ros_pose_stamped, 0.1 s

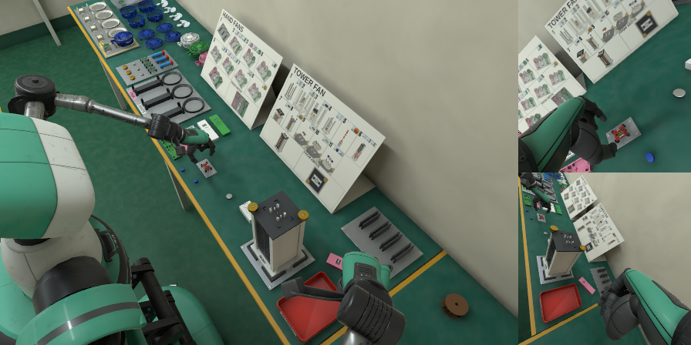R 455 -355 334, 1 0 -100, 77 64 0, 0, tips 21 44 80, 18 48 125, 6 43 75, -10 40 66, -22 39 59. L 461 317 59, 1 1 -100, -100 0 -1, 27, tips 15 -17 124, 15 -76 126, 6 -43 74, -10 -40 66, -22 -39 60. Base. Camera 214 -474 985, 31 53 -79, 84 -55 -4
right_pose: {position: {x: 0.4549, y: -0.3547, z: 0.3341}, orientation: {x: 0.424, y: 0.906, z: 0.001, w: 0.003}}
right_gripper: {position: 0.0000}
right_thumb: {thumb_x: 0.0207, thumb_y: 0.0438, thumb_z: 0.0805}
right_index: {index_x: 0.0176, index_y: 0.0477, index_z: 0.1245}
right_middle: {middle_x: 0.0059, middle_y: 0.0434, middle_z: 0.0748}
right_ring: {ring_x: -0.0099, ring_y: 0.0402, ring_z: 0.0664}
right_little: {little_x: -0.0223, little_y: 0.0386, little_z: 0.0593}
left_pose: {position: {x: 0.4611, y: 0.3174, z: 0.0588}, orientation: {x: -0.706, y: 0.709, z: -0.002, w: 0.007}}
left_gripper: {position: 0.0275}
left_thumb: {thumb_x: 0.0150, thumb_y: -0.0174, thumb_z: 0.1243}
left_index: {index_x: 0.0154, index_y: -0.0763, index_z: 0.1255}
left_middle: {middle_x: 0.0062, middle_y: -0.0434, middle_z: 0.0740}
left_ring: {ring_x: -0.0099, ring_y: -0.0403, ring_z: 0.0660}
left_little: {little_x: -0.0216, little_y: -0.0391, little_z: 0.0598}
base: {forward: 0.0000, left: 0.0000, turn_left: 0.000}

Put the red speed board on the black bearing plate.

right_pose: {position: {x: 0.4551, y: -0.3548, z: 0.3339}, orientation: {x: 0.424, y: 0.906, z: 0.001, w: 0.002}}
right_thumb: {thumb_x: 0.0210, thumb_y: 0.0442, thumb_z: 0.0809}
right_index: {index_x: 0.0175, index_y: 0.0477, index_z: 0.1248}
right_middle: {middle_x: 0.0059, middle_y: 0.0434, middle_z: 0.0747}
right_ring: {ring_x: -0.0099, ring_y: 0.0402, ring_z: 0.0663}
right_little: {little_x: -0.0223, little_y: 0.0386, little_z: 0.0592}
left_pose: {position: {x: 0.4599, y: 0.3099, z: 0.0380}, orientation: {x: -0.708, y: 0.706, z: -0.002, w: 0.007}}
left_gripper: {position: 0.0278}
left_thumb: {thumb_x: 0.0151, thumb_y: -0.0171, thumb_z: 0.1243}
left_index: {index_x: 0.0154, index_y: -0.0765, index_z: 0.1256}
left_middle: {middle_x: 0.0062, middle_y: -0.0435, middle_z: 0.0741}
left_ring: {ring_x: -0.0099, ring_y: -0.0402, ring_z: 0.0660}
left_little: {little_x: -0.0212, little_y: -0.0387, little_z: 0.0593}
